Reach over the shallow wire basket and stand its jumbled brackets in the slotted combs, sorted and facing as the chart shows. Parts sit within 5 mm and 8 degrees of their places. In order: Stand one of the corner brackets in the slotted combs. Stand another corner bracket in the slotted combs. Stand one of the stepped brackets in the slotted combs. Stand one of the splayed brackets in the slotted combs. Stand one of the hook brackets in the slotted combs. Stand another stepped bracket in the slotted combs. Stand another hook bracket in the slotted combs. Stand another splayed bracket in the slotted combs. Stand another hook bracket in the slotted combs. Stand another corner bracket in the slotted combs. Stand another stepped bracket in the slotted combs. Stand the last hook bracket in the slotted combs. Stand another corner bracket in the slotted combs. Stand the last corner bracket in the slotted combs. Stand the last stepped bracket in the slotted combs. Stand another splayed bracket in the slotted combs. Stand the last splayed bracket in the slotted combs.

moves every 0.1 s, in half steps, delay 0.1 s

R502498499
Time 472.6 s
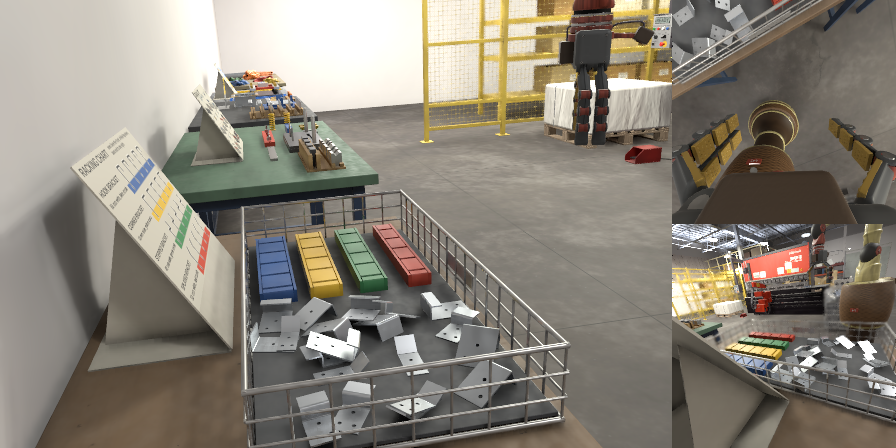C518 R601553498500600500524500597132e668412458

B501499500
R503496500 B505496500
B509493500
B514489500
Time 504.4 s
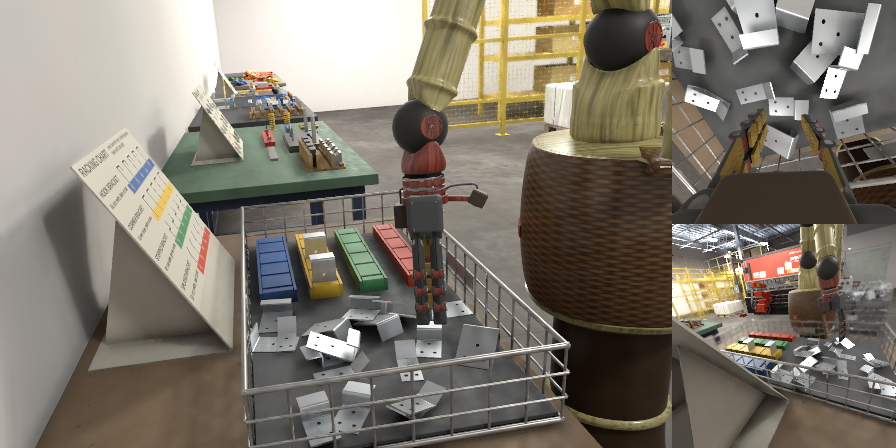C518 R528606452502599487509513599056e571447491

R506498511493440511500
R502492509492440512500
R503494510493440513500
R502494509494440515500
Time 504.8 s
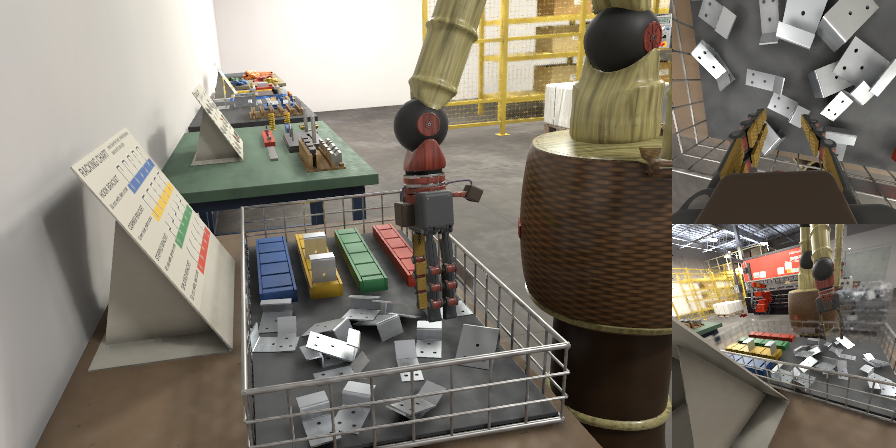C518 R528606454501598482465517592056e573448494

R502494509494440515500
R502496509494440515500
R502494509495442517500
R501496512496442518500
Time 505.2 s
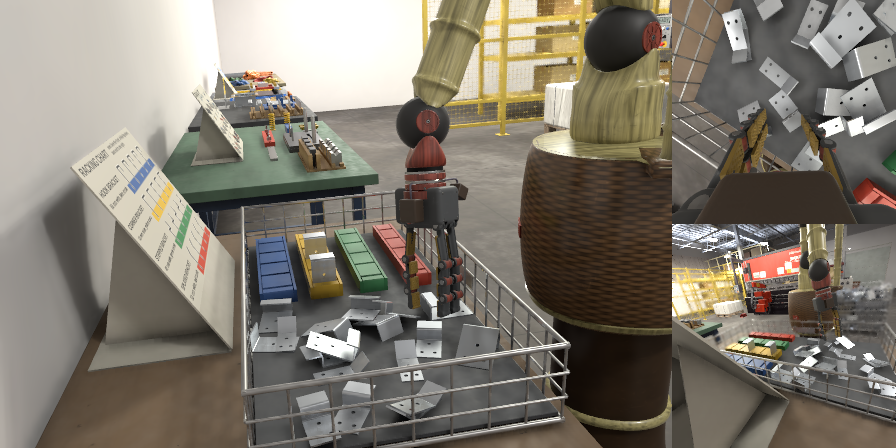C518 R528606455499598479427514567056e577449498

R501494512496442518500
R503496510498444517500
R502496509498452517500
R502498509500464513500
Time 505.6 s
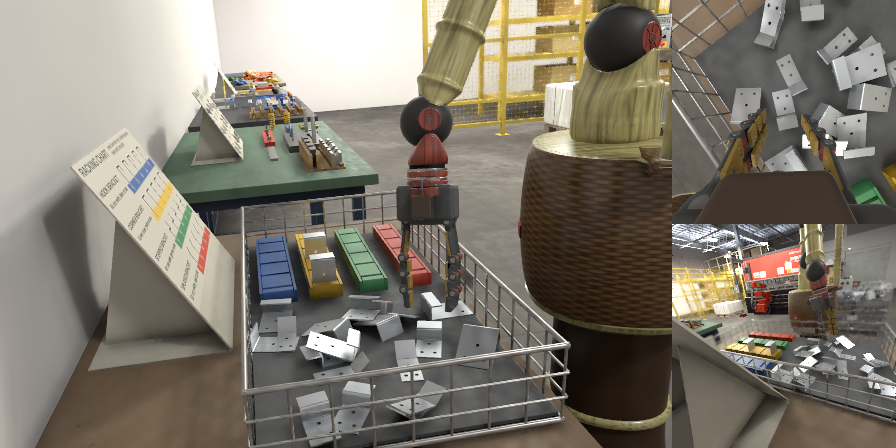C518 R528605457496597476405504531056e581451502

R502498506501478507500
R501496502500490503500
hold
R501496502
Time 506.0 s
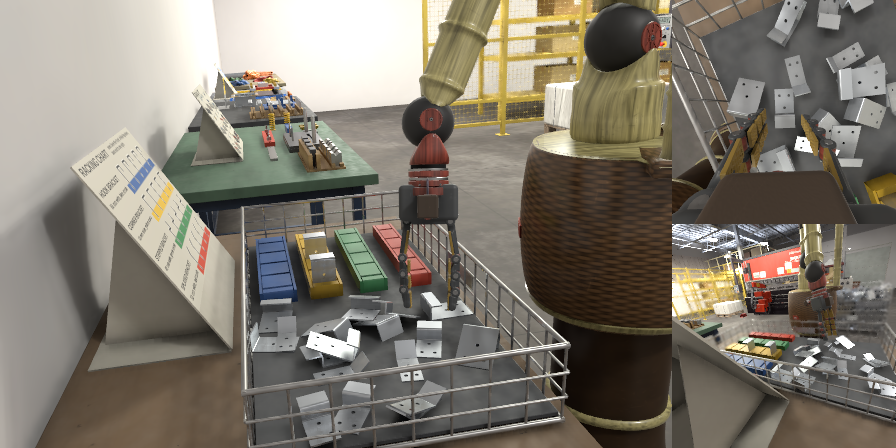C518 R528605458495597475401500517056e583452504

hold
R502498503
R502508503
R501518502
R501528502
R501532502
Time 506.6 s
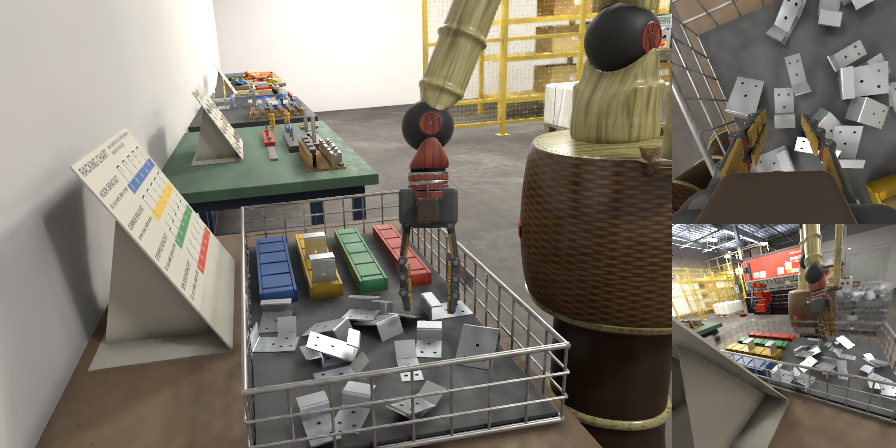C518 R528608458496597475401500517056e582453504

R504532502
R503526500500500503460
R503518500500500503460
R502510503498500501460
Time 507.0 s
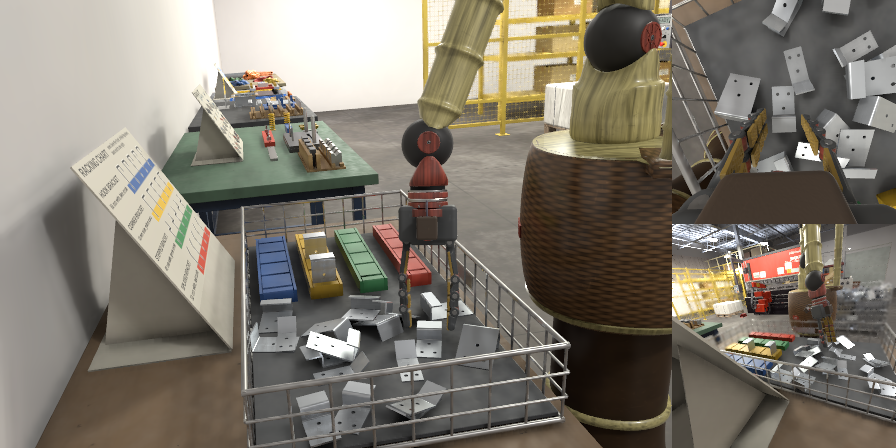C518 R528615458495597475401499517056e580459502

hold
R502498503500500500500
R503496500500500500460
R503498500500500500460
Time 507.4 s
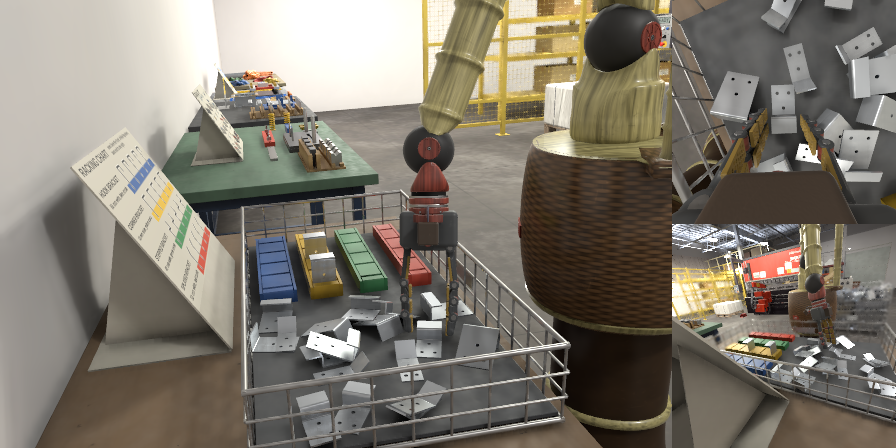C518 R528617459495597475401499517049e580460502

R503498500500500500460
hold
hold
hold
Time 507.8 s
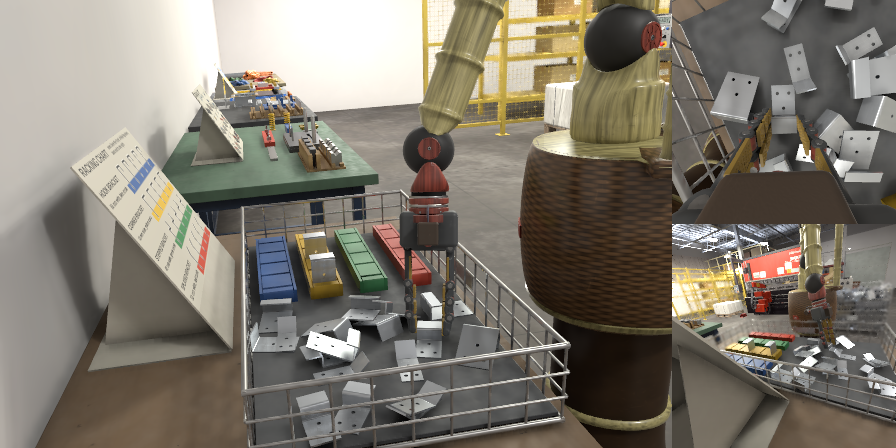C518 R528617458495597475401499517039e580460502

R501488502
R501476502
R499452506500506497500
R498434514498518491500
R493438526494536477500
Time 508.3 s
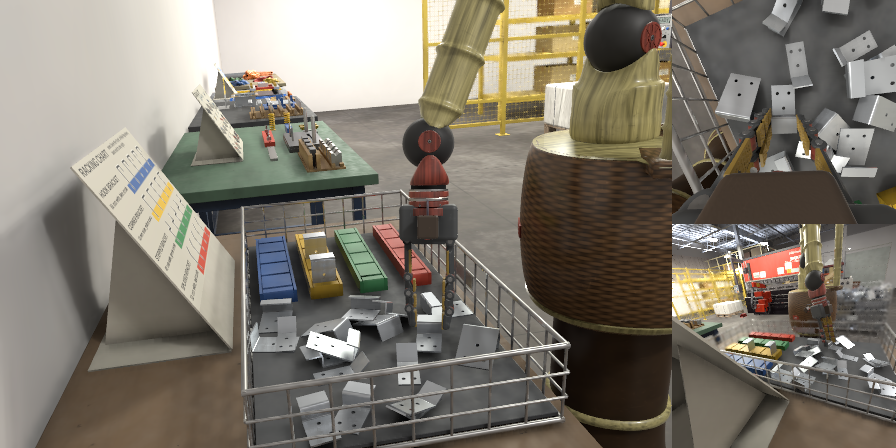C518 R528612459495597475402500519039e581457503

R491458540491554463500
R483472546492564458500
R483474546494564457500
R486472547494564457500
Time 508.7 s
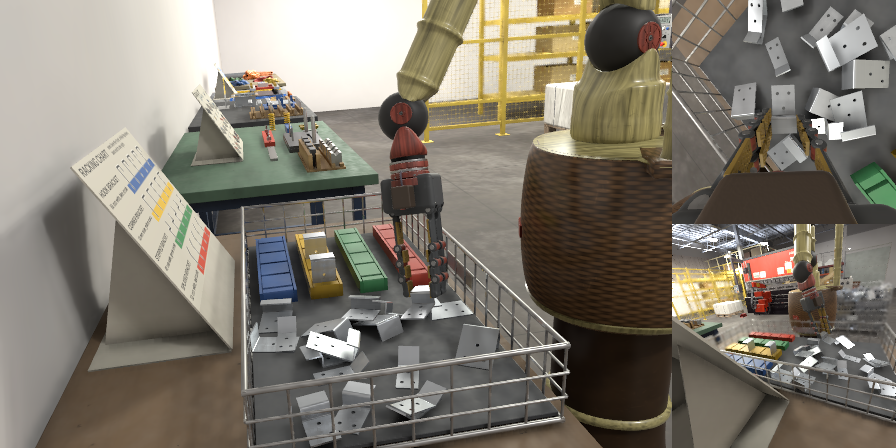C518 R525603466507595470417522551039e576451509

R488472546494562457500
R486472547492562455500
R484474548491562453500
R482480548491560453500
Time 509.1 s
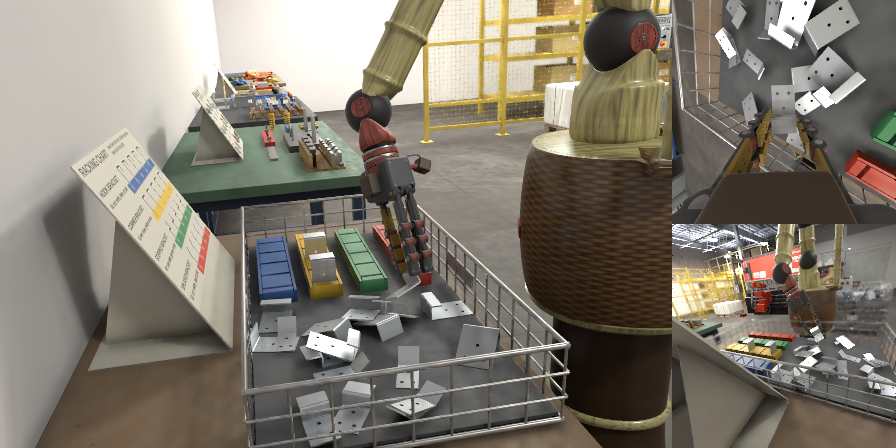C518 R522598476521589459460546579039e568451517

R482486548491558453500
R480492549492556451500
R481496550490556449500
R479498555489556447500
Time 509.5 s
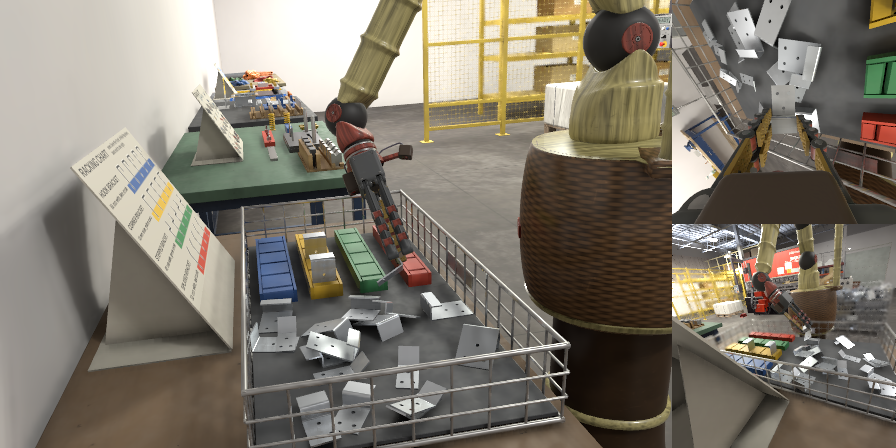C518 R517595486529576442515556581039e558456528

R481498556487554449500
R479498560486550447500
R479498560484548444500
R477498564483548442500
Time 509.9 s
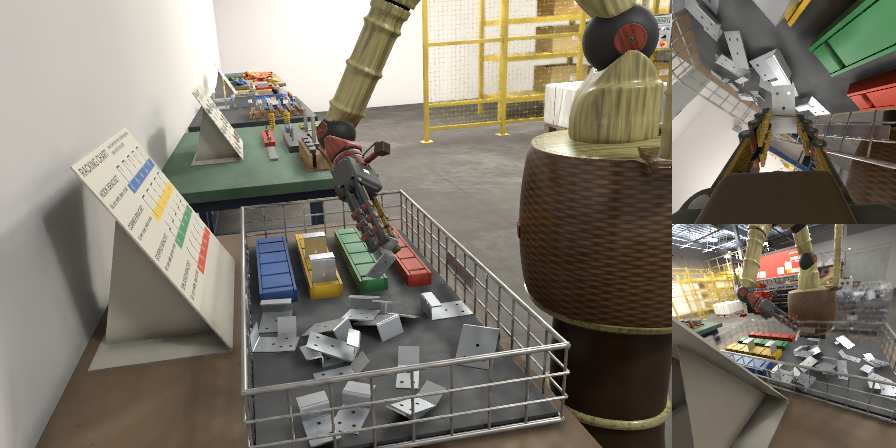C518 R512595498529559425565546561039e549466542

R479502567483546442500
R482510568479540445500
R486516562479532451500
R489518544486522466500
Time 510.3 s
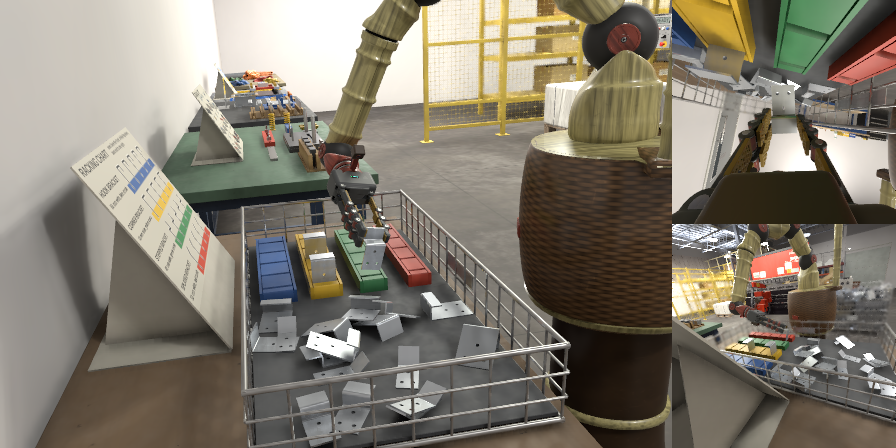C518 R507596512522537410594516529039e543480558

R494514525492514481500
R501504507497506492500
R502498503
hold
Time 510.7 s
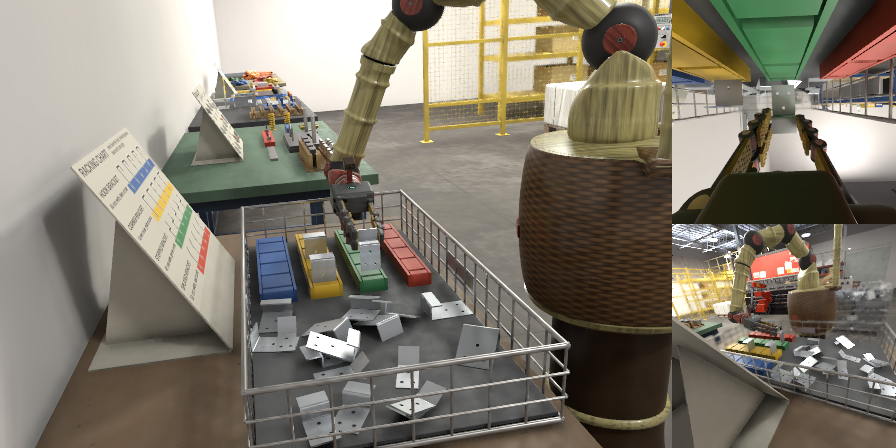C518 R505600518517526405599500517039e541489565

hold
R502498499
hold
hold
R500496497
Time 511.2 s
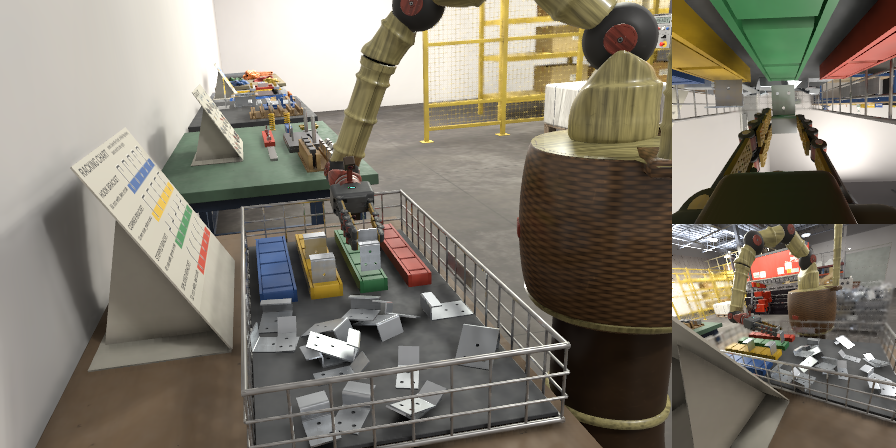C518 R505600518517526405598501517039e541490566

hold
hold
hold
R504498502
R505502503
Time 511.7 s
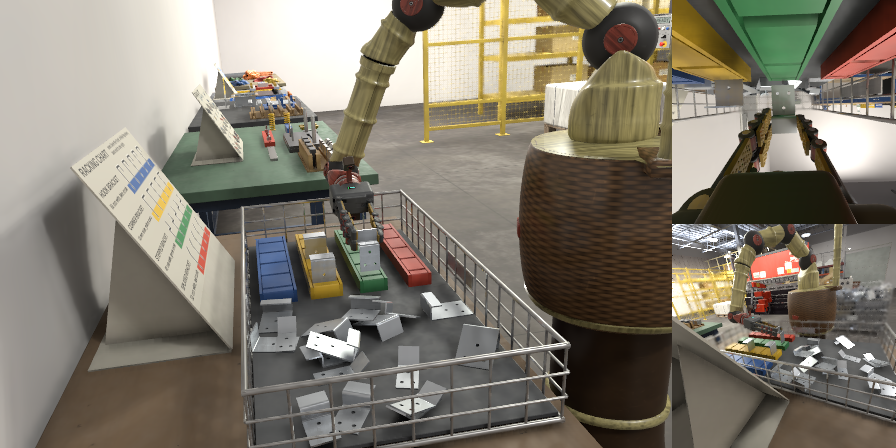C518 R505600518517526405598501517039e541490565

R505504503
R502508503
R501512502
R502518499
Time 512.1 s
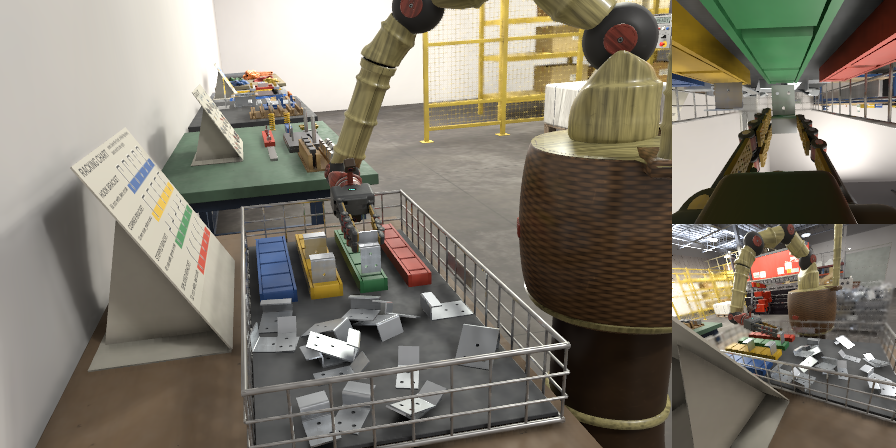C518 R505601519517526405598501517039e541491566

R502522499
R503524500
R503522500
R503516500
